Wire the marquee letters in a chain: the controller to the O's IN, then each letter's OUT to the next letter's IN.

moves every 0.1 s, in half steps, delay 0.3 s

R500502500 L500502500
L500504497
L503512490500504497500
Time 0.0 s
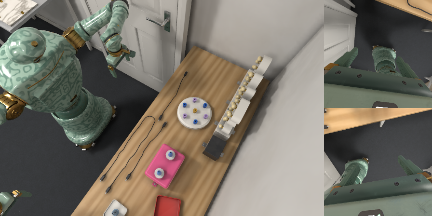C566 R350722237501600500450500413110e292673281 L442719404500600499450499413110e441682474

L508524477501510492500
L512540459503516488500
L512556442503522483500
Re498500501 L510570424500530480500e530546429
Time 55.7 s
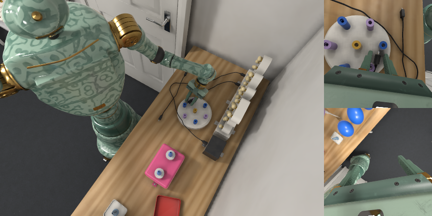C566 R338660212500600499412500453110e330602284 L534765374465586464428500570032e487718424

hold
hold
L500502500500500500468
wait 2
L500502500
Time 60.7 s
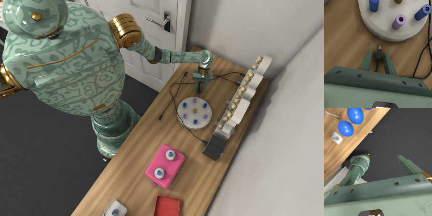C566 R338659212500600499412500453110e330602284 L552773397493587450401500514033e484719425

hold
L500504497
L499502496501500502466
hold
L498504497500502500500
L499504498
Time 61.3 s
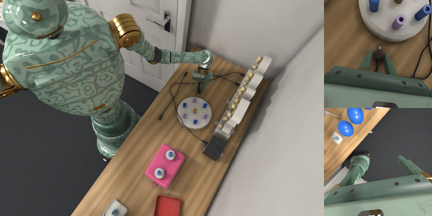C566 R338660212500600499412500453110e330602284 L552773397493587451401500514034e483720424

L502500499
L513484501
L527464503500498500500
L540446504500492500500
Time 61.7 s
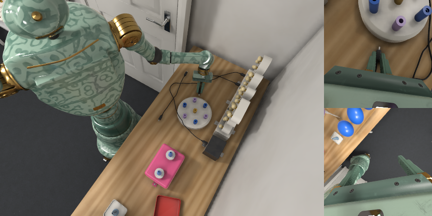C566 R338659212500600499412500453110e330602284 L552773396493587451401500514013e484720424

L548440502500484500500
L562442500500464500500e527488500
L569452500498446501500e518496487
L563470499499436498500
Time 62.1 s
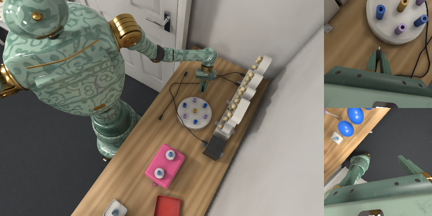C566 R338659212500600499412500453110e330602284 L557766397494587451401500512013e488717426

L555486498502432499500
L549496499502432499500
L549500499500432500500e493516463
L548508498500436500500e499514457
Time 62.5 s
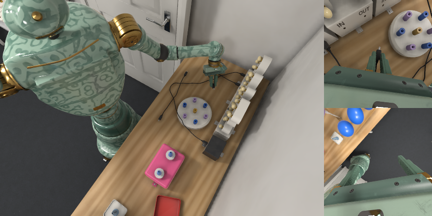C566 R338659212500600499412500453110e330602284 L571755397512587451403500476013e492716425

L549514492502442499500e506508457
L549524487502454499500e515502460
L548534485502466499500e523496464
L538536485502482499500e523494474
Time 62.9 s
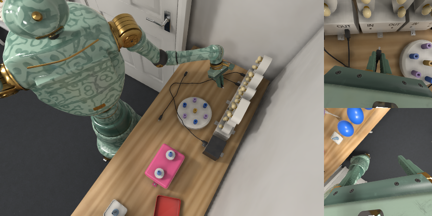C566 R338660212500600499412500453110e330602284 L582754397534587463427499432013e491719417

L525530487
L511518492
hold
L500502500500500500500
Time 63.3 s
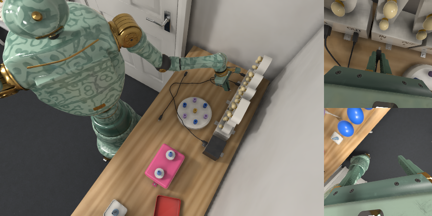C566 R338659212500600499412500453110e330602284 L592760394542587474447500415013e496718410

hold
hold
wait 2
L504510495
L507516490499502498500
